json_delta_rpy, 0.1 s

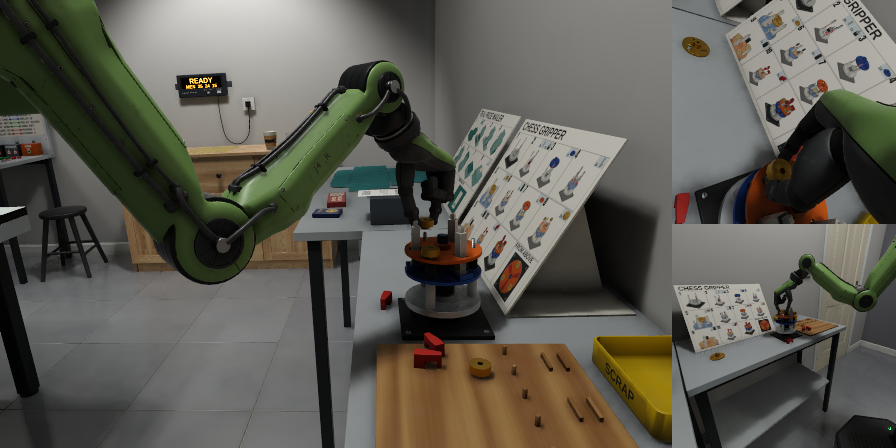R 575 -181 152, 0 -7 -100, 100 2 0, 11, tips 15 28 124, 15 65 126, 6 44 66, -10 42 58. Base. Camera 55 -676 352, 56 78 -27, 81 -59 -5

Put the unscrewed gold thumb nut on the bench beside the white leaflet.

{"arm": {"grip": 0.00}}
